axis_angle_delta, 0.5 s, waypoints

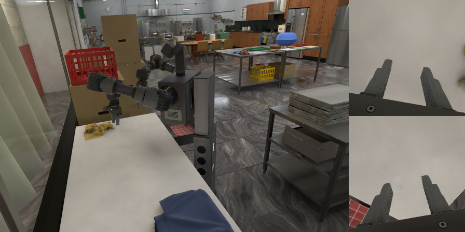R 465 -132 951, 12 6 -99, 99 2 12, 46. L 496 180 959, 9 4 -100, 92 -40 7, 46. Base. Camera -460 1329 1604, 36 -84 -40, -93 -37 -5

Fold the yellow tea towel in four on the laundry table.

right position: 8.0 5.7 -0.2; rotation: 0.21 -0.08 -0.97 27.4; gripper: 4.9
left position: 10.3 1.6 -1.0; rotation: 0.63 -0.08 -0.77 14.8
base: 0.0 0.0 0.0
